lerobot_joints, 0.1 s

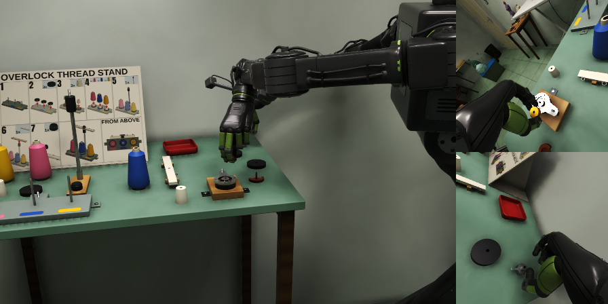R joints 40 64 -57 104 30 -58 63, 519 -358 841, 9 -2 -100, 96 -25 9, 15, tips 17 26 106, 17 68 108, 6 43 74, -10 40 66, -21 39 60. L joints 81 -11 -98 58 68 -113 148, 493 -28 890, -1 1 -100, -16 -99 0, 18, tips 15 -29 124, 23 -61 125, 7 -62 125, -10 -42 56, -22 -41 51. Torso joints 427. Base. Camera 285 1137 1332, 17 -92 -34, -98 -18 -1
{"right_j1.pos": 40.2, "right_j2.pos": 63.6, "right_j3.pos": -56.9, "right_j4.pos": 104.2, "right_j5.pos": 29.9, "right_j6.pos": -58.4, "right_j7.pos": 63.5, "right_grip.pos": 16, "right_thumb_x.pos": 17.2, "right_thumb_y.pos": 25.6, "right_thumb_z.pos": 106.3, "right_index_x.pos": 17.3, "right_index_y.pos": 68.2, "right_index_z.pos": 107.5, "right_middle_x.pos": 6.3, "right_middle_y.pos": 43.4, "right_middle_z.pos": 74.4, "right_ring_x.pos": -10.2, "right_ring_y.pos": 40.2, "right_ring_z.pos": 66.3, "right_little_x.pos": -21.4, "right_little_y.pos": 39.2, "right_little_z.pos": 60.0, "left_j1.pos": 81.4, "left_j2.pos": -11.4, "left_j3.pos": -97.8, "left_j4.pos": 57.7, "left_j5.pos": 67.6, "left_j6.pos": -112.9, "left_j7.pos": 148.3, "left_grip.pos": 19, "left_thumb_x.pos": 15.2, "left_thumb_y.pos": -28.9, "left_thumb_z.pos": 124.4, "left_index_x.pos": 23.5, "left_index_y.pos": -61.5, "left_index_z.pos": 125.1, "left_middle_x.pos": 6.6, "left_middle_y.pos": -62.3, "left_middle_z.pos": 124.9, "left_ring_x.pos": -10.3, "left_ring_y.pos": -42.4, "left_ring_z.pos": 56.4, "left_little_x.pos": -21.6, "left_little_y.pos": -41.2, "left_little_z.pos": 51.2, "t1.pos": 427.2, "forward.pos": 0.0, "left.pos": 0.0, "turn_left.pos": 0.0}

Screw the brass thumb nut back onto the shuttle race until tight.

{"right_j1.pos": 40.2, "right_j2.pos": 63.6, "right_j3.pos": -56.9, "right_j4.pos": 104.4, "right_j5.pos": 29.9, "right_j6.pos": -58.5, "right_j7.pos": 63.6, "right_grip.pos": 16, "right_thumb_x.pos": 17.3, "right_thumb_y.pos": 26.0, "right_thumb_z.pos": 107.1, "right_index_x.pos": 17.4, "right_index_y.pos": 67.6, "right_index_z.pos": 108.1, "right_middle_x.pos": 6.3, "right_middle_y.pos": 43.4, "right_middle_z.pos": 74.5, "right_ring_x.pos": -10.2, "right_ring_y.pos": 40.2, "right_ring_z.pos": 66.3, "right_little_x.pos": -21.1, "right_little_y.pos": 39.3, "right_little_z.pos": 60.1, "left_j1.pos": 80.4, "left_j2.pos": -16.4, "left_j3.pos": -98.0, "left_j4.pos": 44.4, "left_j5.pos": 66.2, "left_j6.pos": -110.1, "left_j7.pos": 143.8, "left_grip.pos": 3, "left_thumb_x.pos": 16.1, "left_thumb_y.pos": -39.4, "left_thumb_z.pos": 121.4, "left_index_x.pos": 22.5, "left_index_y.pos": -56.5, "left_index_z.pos": 124.1, "left_middle_x.pos": 6.5, "left_middle_y.pos": -57.5, "left_middle_z.pos": 123.2, "left_ring_x.pos": -10.4, "left_ring_y.pos": -43.0, "left_ring_z.pos": 55.9, "left_little_x.pos": -21.6, "left_little_y.pos": -42.2, "left_little_z.pos": 51.2, "t1.pos": 427.2, "forward.pos": 0.0, "left.pos": 0.0, "turn_left.pos": 0.0}
